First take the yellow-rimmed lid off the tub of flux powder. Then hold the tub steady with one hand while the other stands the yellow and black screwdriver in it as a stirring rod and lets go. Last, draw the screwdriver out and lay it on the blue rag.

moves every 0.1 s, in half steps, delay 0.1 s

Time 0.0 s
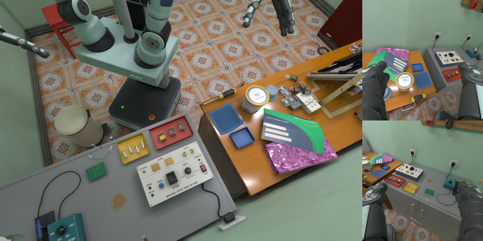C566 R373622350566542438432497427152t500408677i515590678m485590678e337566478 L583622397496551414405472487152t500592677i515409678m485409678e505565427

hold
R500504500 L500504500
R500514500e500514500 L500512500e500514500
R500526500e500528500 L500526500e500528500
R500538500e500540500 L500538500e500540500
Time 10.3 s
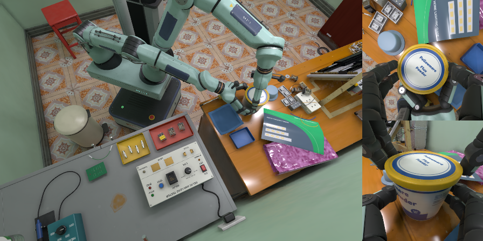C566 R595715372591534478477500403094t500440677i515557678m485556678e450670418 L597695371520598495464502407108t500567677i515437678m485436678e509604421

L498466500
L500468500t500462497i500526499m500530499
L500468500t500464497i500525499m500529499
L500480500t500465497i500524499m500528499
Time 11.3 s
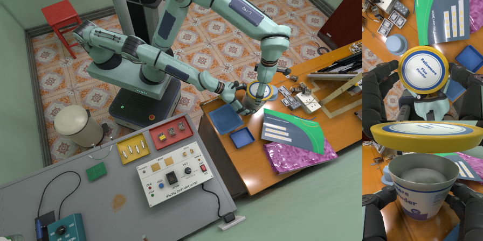C566 R595715372591534478477500403097t500438677i515558678m485557679e451670418 L597686371520598495464502407107t500567677i515438678m485436678e508603422

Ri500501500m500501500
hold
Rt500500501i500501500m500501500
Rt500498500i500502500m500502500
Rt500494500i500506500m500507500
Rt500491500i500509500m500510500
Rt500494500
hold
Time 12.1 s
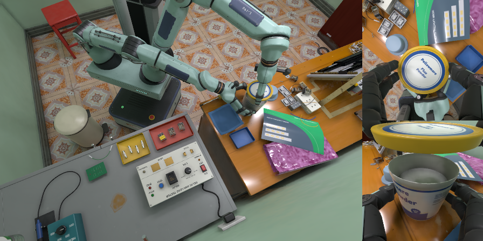C566 R595715372591534478477500403113t500431677i515566678m485566679e451670418 L597686372520598495464502407107t500567677i515438678m485436678e508603422

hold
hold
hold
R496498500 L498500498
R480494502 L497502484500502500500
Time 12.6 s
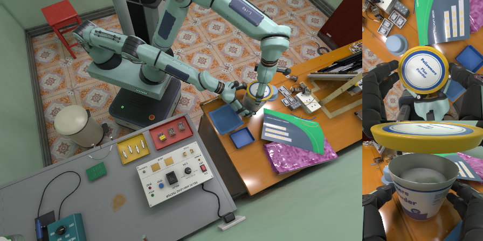C566 R595715372591534478477500403116t500430677i515568678m485568678e450670417 L597686371520598495464502407107t500567677i515438678m485436678e508603422

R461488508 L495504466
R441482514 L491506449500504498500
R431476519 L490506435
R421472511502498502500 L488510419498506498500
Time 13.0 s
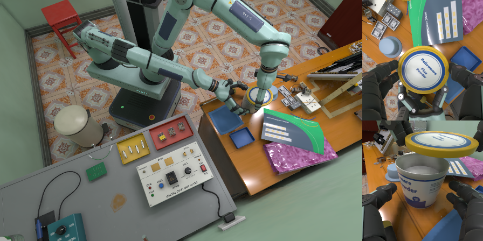C566 R584711374591534478476500403116t500430677i515568678m485568678e436663405 L595687361521598494462503408107t500567677i515438678m485436678e511605419

R414472500502498504500 L487514403498508498500
R413472476 L484516391500508498500
R419476451500500504500 L483516387500508498500
R428480437503500506500 L486516389498508496500
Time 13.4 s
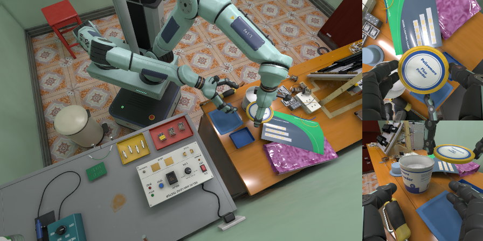C566 R566705369591536478476500403116t500430677i515568678m485568678e419653397 L593691339521598493456503410107t500567677i515438678m485436678e519610409

R435482432503498506500 L484516391498506496500
R441482433503498506500 L484514389498506496500e533540441
R448484439 L483516387498508498500
R457484450500500504500 L486520395498508498500
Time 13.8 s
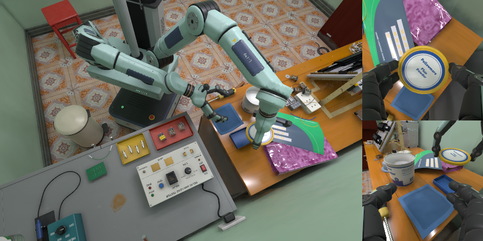C566 R554701356590539479477500403116t500430677i515568678m485568678e411646397 L590694315522597491452503412107t500567677i515438678m485436678e526619395

R464488457 L484526397498508498500
R477492472500500502500 L488540415498506496500
L492558434498504498500
R498498500 L494564460498504498500
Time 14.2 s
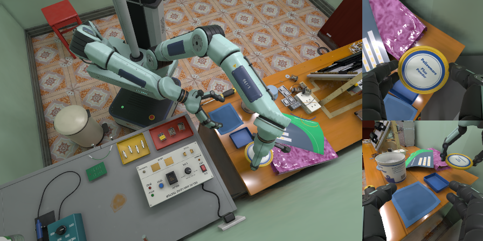C566 R548700349589540479477500403116t500430677i515568678m485568678e409644397 L587703297523597490448503414107t500567677i515439678m485436678e529629381

L498564478
L499558492
L500550498
L500540502
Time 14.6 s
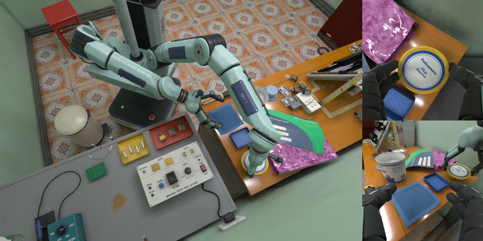C566 R548700349589540479477500403116t500430677i515568678m485568678e409644397 L587716294523597489447503415107t500567677i515439678m485436678e530633379

L500528502
L500516502
L498506500
hold
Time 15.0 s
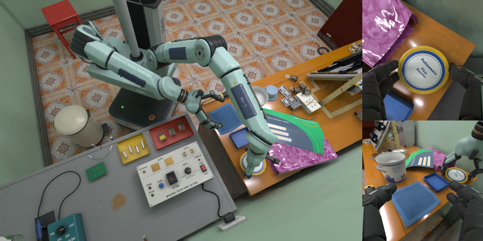C566 R548700349589540479477500403116t500430677i515568678m485568678e409644397 L587720294523597489447503415107t500567677i515438678m485436678e531633378

hold
L500500500
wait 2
R502500502
hold
R500500500
hold
